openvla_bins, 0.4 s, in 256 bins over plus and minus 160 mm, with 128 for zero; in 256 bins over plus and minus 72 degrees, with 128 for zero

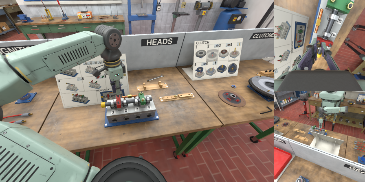R -97 -3 523, 0 71 70, 45 63 -64, 11. Base. Head -10 44. Camera 544, 0 -72 -69

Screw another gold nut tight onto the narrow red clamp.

127 132 132 128 127 127 0 128 128 128 128 128
